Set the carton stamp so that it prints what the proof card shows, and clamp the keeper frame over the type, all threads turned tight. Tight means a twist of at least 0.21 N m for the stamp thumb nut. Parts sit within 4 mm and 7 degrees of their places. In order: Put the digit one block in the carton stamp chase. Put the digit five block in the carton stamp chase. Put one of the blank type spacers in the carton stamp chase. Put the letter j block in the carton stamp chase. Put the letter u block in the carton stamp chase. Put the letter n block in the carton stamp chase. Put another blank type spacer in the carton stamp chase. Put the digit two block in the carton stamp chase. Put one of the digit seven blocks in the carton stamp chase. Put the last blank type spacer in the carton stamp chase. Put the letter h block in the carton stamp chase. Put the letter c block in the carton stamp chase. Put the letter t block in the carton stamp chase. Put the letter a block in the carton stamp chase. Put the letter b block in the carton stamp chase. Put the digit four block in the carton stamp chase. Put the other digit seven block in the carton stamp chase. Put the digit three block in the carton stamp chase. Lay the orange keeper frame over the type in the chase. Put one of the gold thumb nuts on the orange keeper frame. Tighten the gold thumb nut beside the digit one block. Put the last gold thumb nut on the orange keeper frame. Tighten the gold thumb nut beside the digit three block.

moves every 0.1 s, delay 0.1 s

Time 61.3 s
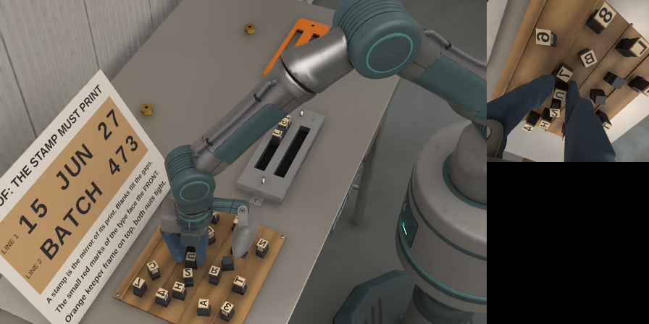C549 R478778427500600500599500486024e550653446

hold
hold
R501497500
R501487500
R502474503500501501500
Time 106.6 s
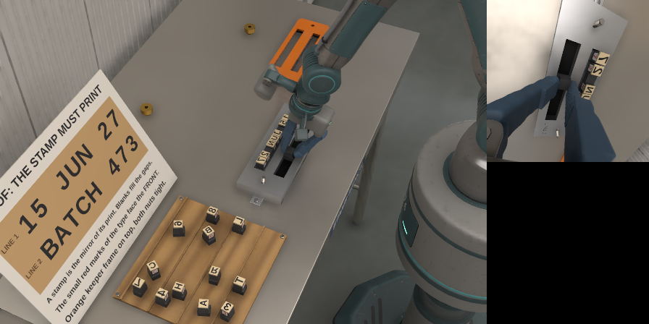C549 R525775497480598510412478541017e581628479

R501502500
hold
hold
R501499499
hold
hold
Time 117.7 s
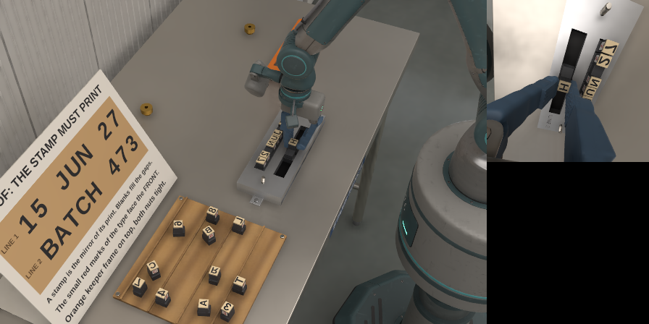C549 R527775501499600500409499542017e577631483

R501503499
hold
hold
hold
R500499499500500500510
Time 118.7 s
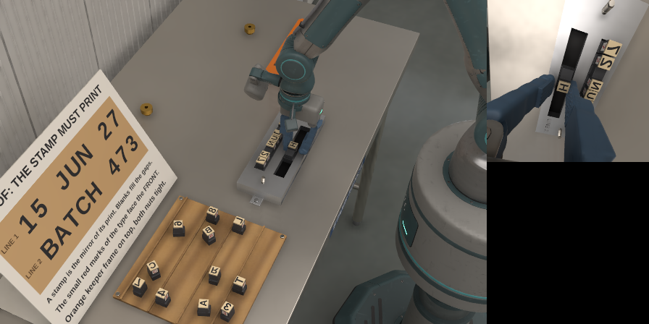C549 R527777500500600500409499542024e575632483

R500494500
R501486500
R499477497500501500500
R488474486500502500500
R476477473500504500500
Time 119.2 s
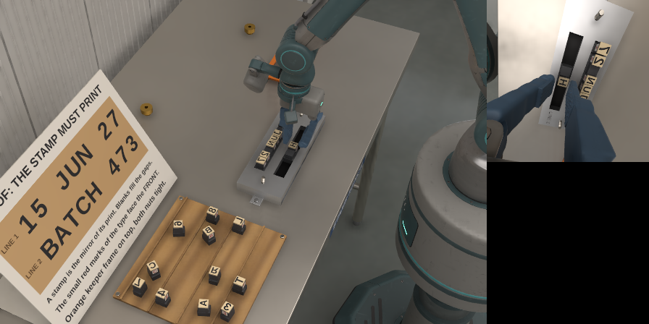C549 R525768498499600500410499543024e580628480

R467487462500506500500
R462495457500507500500
R461499455500509500500
R461500455499510500500
R461500455499511500500
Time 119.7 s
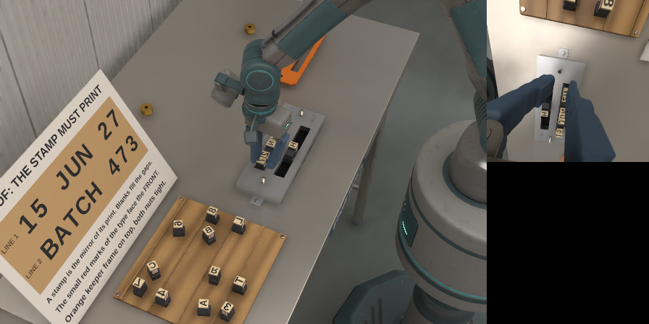C549 R506765478500600501416500555024e574631472

R461499456499512501500
R461499456499513501500
R461499456499513501500
R461500456499512501500
R461500456499511501500
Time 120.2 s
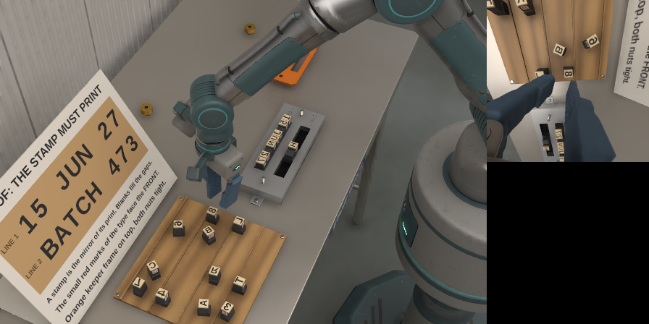C549 R482765452500600501433500574024e558643459

R461499457499511500500
R462499458499510500500
R465499460499508501500
R469500465499506501500
R476504473500504501500
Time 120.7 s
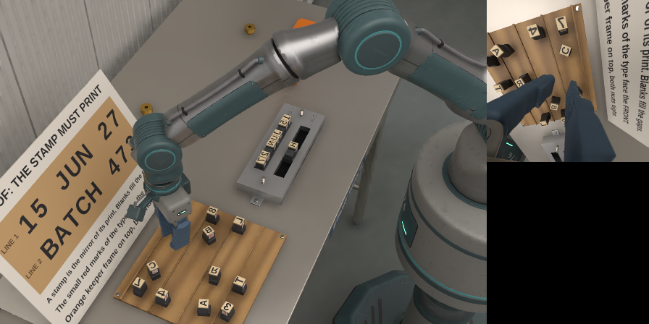C549 R463765431501600500445500584024e547655450

R482510481500503501500
R490512489
R497512496
R501506500
hold
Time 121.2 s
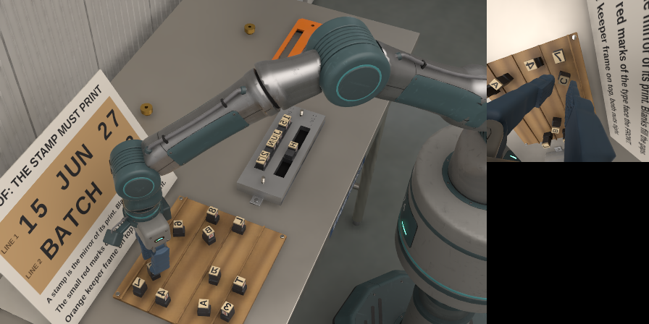C549 R457771424501600501449500586024e541666444

R501499501
hold
hold
hold
R502498502
R502498503
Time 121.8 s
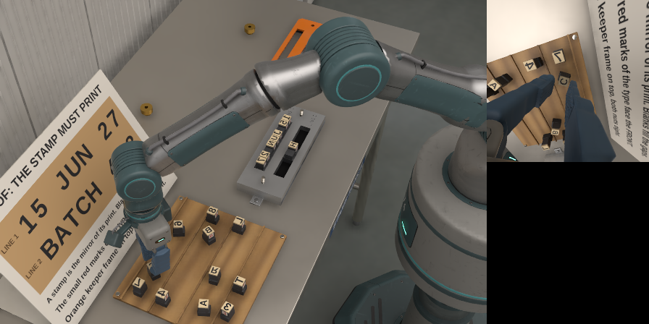C549 R456771424500600500448500586024e541666444

hold
hold
hold
R501504501500501500500
R501509501
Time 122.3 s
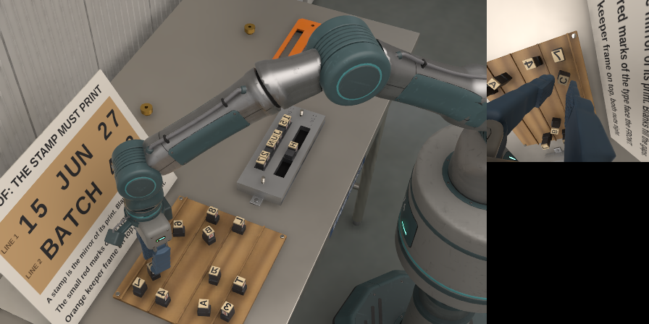C549 R457772424500600500449500586024e540666445

R501512501
R502510500
R502507500
R502504500
hold
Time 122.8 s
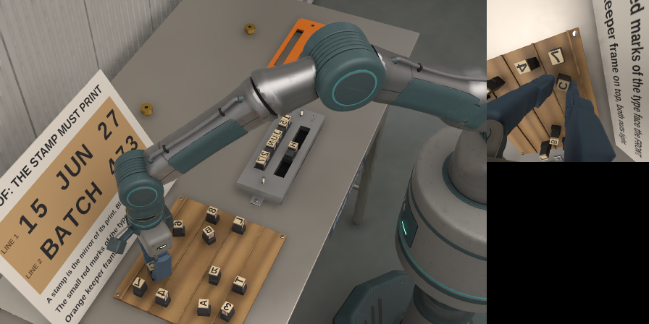C549 R457777424500600500449500586024e539669444

R501500500499500500488
hold
hold
hold
R502496501
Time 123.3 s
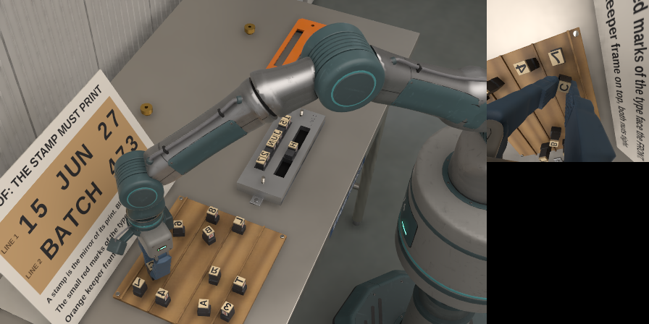C549 R457778424500600500449501586017e539669444

R502487501
R502475502
R506463507
R513458515500498500500
R525471529500496500500
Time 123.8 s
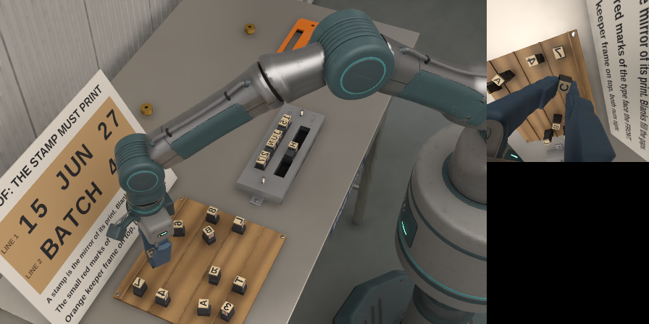C549 R458767426500600500449500586017e542663446

R535488540500494500500
R539497546500492500500
R539498546501491500500
R539499546501490499500
R540499546501489499500
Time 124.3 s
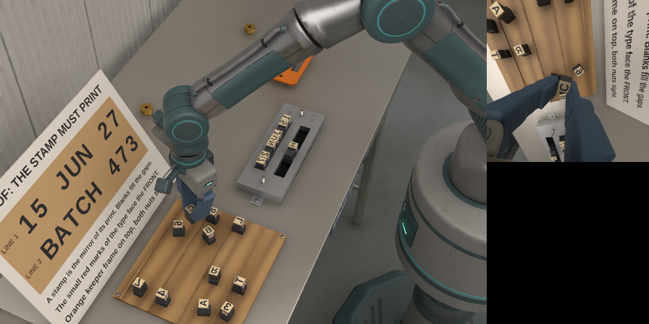C549 R479762450499600500436500577017e558643459

R540499547501489500500
R539499546501488500500
R539499546501488500500
R539499546501488500500
R539498546501488500500
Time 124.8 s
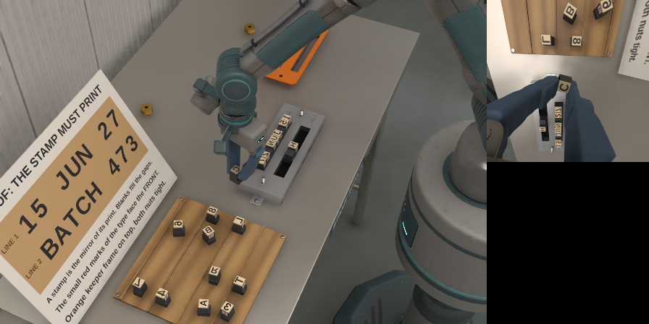C549 R498762472499600500422499562017e569634468

R539498545501489500500
R539499545501491499500
R538499545501492499500
R535500542501493500500
R531502536501494500500
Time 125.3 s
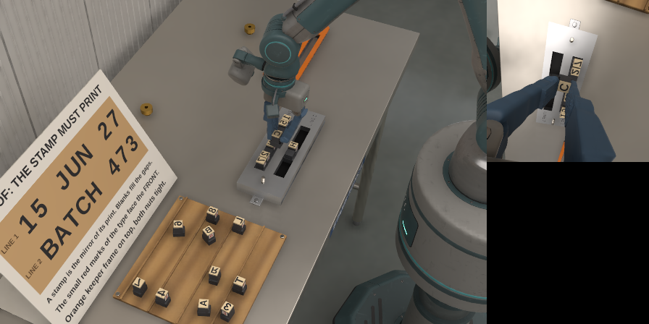C549 R519762497498600500412499547017e582627478

R522510525
R512518515501498499500
R505520506
R502515501
R501507499
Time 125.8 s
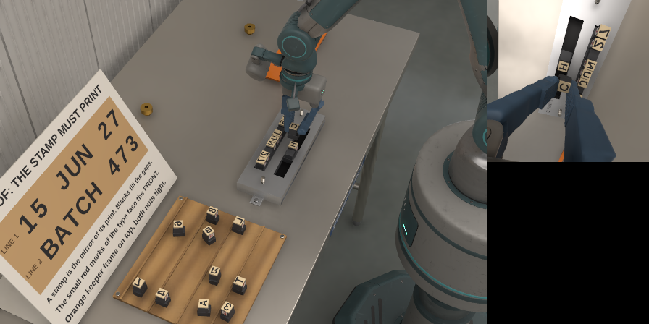C549 R527769506499600500409499542017e582628484

R501501499
hold
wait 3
R500499499
R500499498
hold
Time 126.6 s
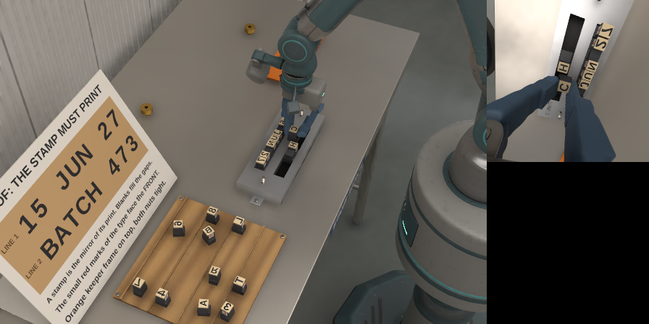C549 R527771506499600500409499542017e580629484

hold
hold
R504501497501501501500
R507503494
R506503495501501500500
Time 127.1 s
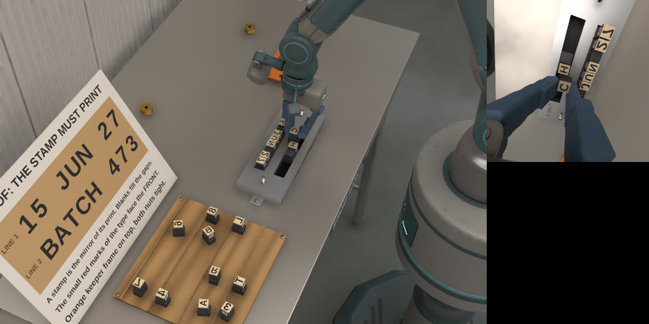C549 R529771505498600501410498543017e581629484

R502503498
R500503500
R501504500
R501505499
R501506499
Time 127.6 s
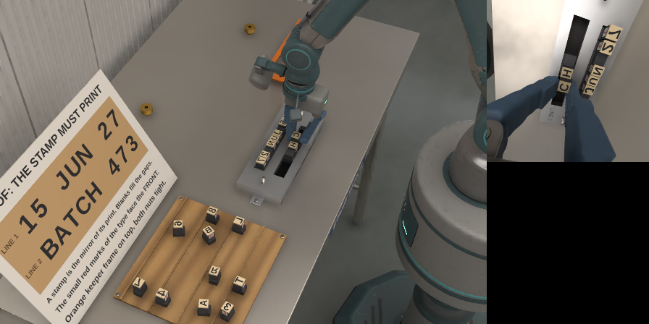C549 R529774505498600502410498543017e579630484

R501506499
R501505498
R500503498
hold
hold
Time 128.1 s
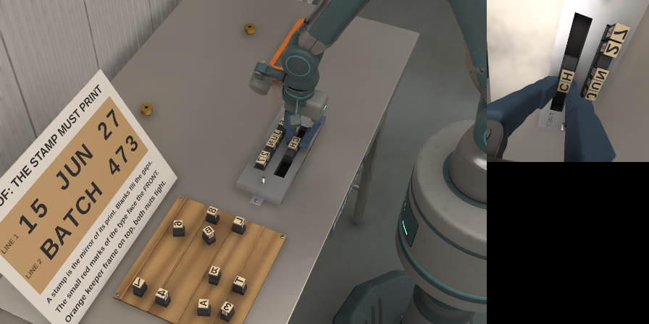C549 R529777504498600502410498543017e577631485

hold
hold
R501499500500500500510
R501499500500500500507
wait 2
R500498500
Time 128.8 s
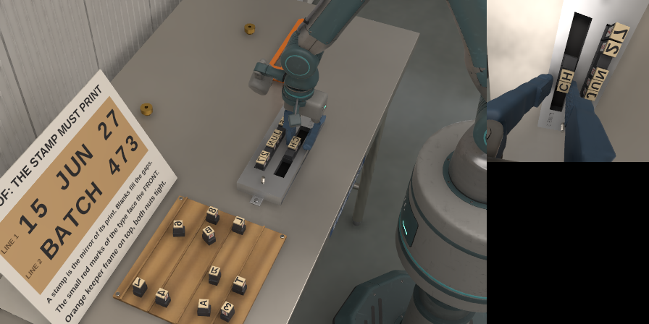C549 R529777504499600501410498543024e576631485

R500496500
R500489500
R501479499
R498474489
R491475471
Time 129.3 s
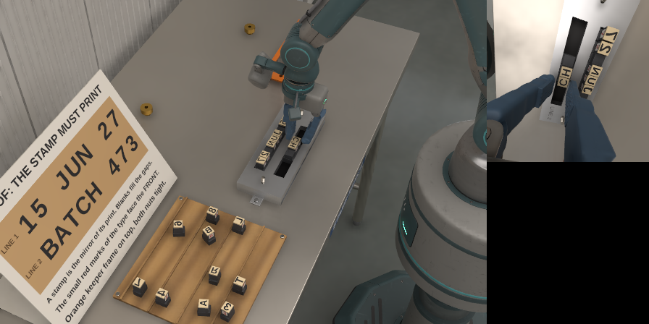C549 R528769503498600501410498543024e582628482

R485483455
R482492445
R480498441
R480500441
R481500441498499500500
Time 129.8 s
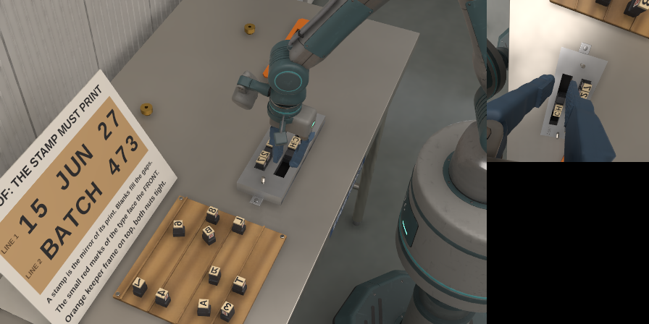C549 R518765475499600503410498543024e580628469

R481499441
R481499441498500500500
R480499441
R480500441498500499500
R481500441
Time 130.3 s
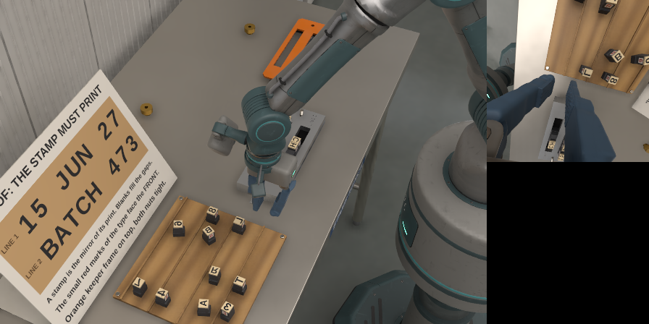C549 R508765447499600502410499543024e574631458

R482500444
R483499448
R485502456
R488507466
R493512479
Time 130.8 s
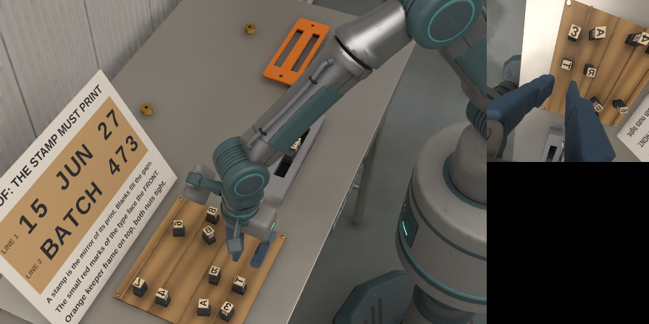C549 R498766419500600501410500543024e567638445

R497514490
R499510498
R501504500
hold
hold
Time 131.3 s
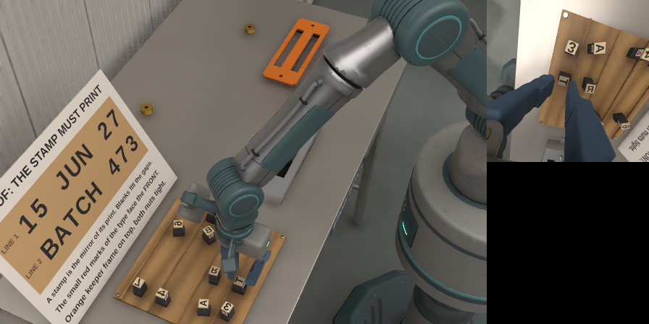C549 R496771415500600500410500543024e562643441

R501499501
hold
hold
R501498503
hold
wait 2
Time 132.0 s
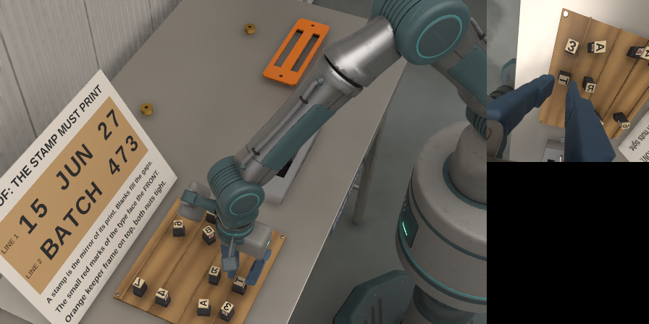C549 R497771415500600500410500543024e563643441

R501505500
R501510501
R500512501
R501510501
R502507500
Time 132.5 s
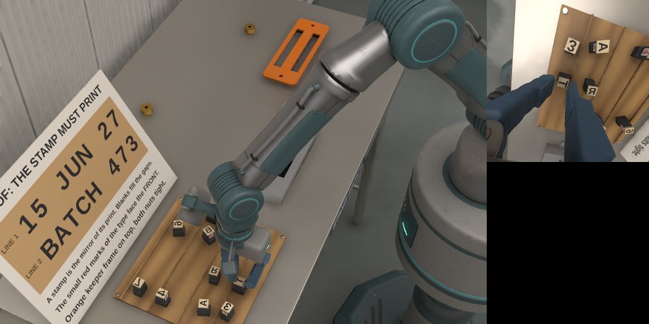C549 R496776415500600500410500543024e560645440

R502504500
hold
R502500501500500500488
hold
hold
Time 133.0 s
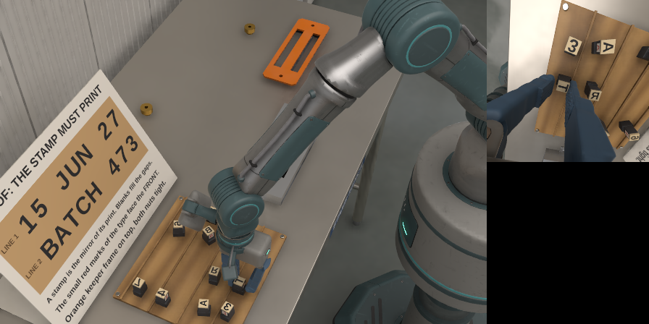C549 R497778415500600500410500543024e560646440

hold
hold
hold
R501497501
R501487501
R502474502
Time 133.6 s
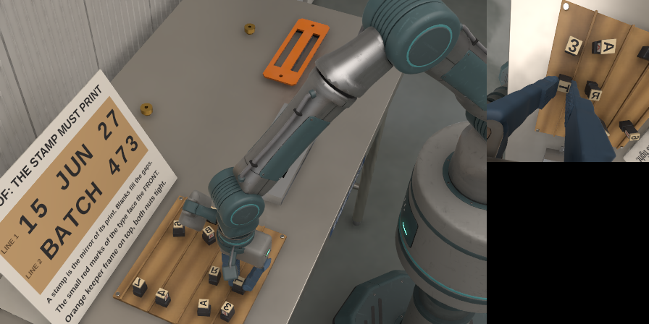C549 R497777415500600500410500543017e560646440

R504462511
R508459522
R514473539
R518490552
R520499559
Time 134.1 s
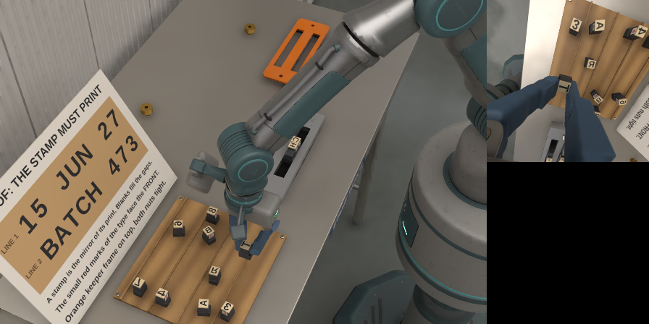C549 R501762427500600500410500543017e570636447

R520499560
R521499559
R521499559
R521499560
R520499560501500501500
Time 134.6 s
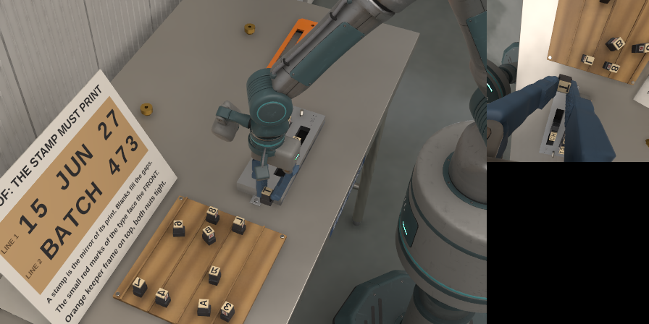C549 R512762459500600499410500543017e578629462

R520499560
R520499559
R520499559502500500500
R521500559
R519500555
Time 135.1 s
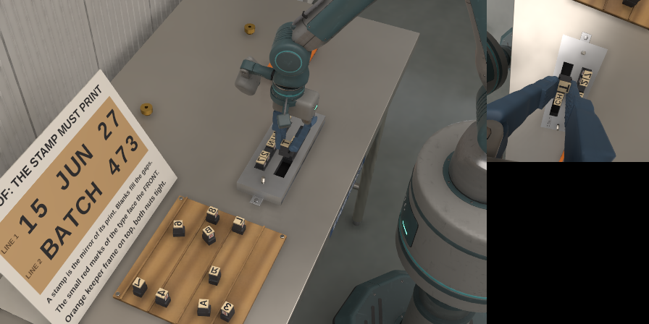C549 R524762494498600499410499543017e586626477

R517502548
R512510535
R507519521
R504520509
R502516502
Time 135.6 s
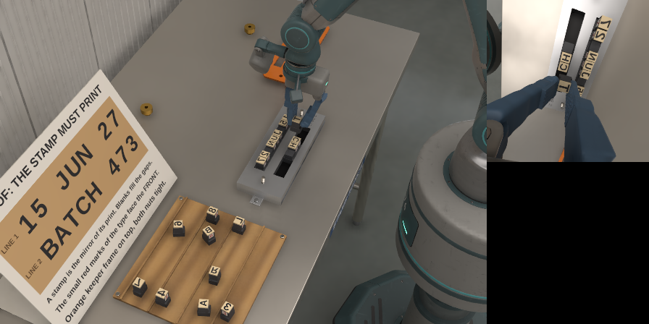C549 R529767510499600500410499543017e584627485

R501508500
hold
hold
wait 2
R500499498
R500499497
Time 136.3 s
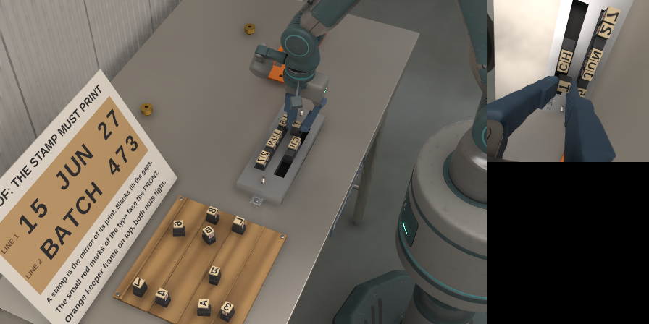C549 R529771510499600500410499543017e581629486

hold
hold
hold
R504500497
R507502495501500500500
R506503495
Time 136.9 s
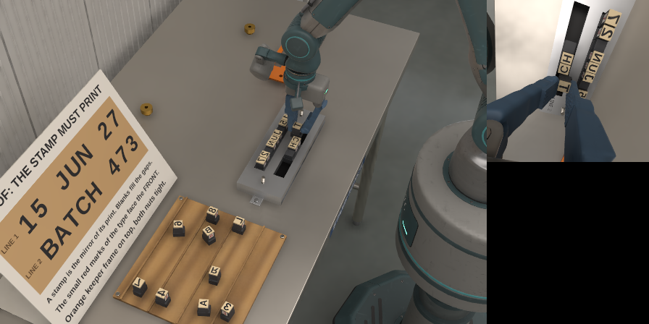C549 R530771509499600501410498543017e581629486

R503503497
R501503499
R500504500
R501505500
R501506499
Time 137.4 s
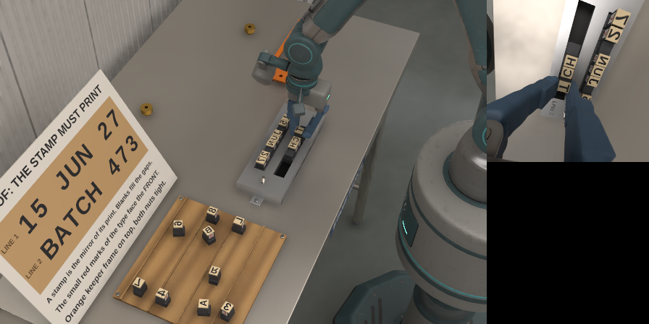C549 R531774509499600501410499543017e580630486

R501506498
R500505498
R500503499
hold
hold
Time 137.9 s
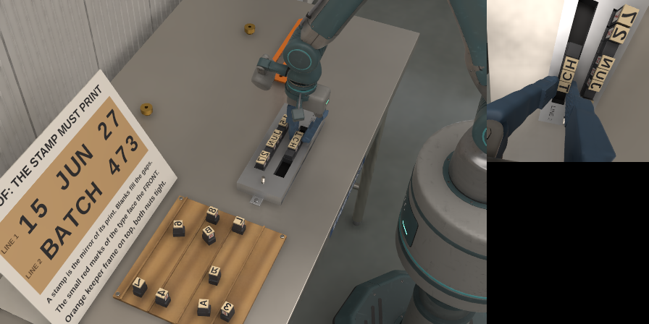C549 R531777508499600501410499543017e577631487

R501499499500500500510
R501499500500500500507
hold
hold
R500498499
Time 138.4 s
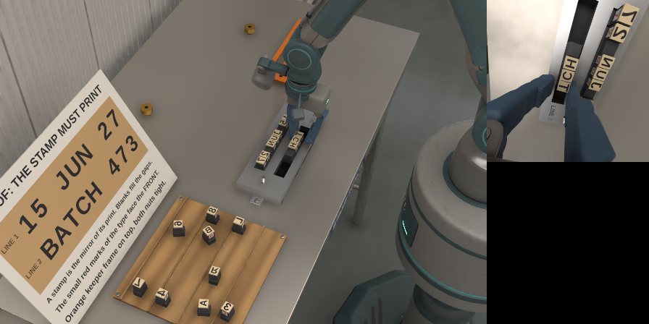C549 R531777508499600501410499543024e577631487

R500497499
R500494500
R501485500
R500476497500500500497
R493474482500499500500
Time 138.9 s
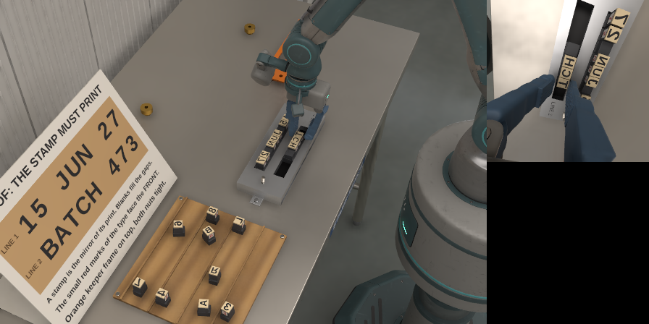C549 R530773509499600501410499543024e579630486

R485478466500498500500
R479487453500497500500
R476495447500496500500
R474499445499495499500
R474499445499494500500
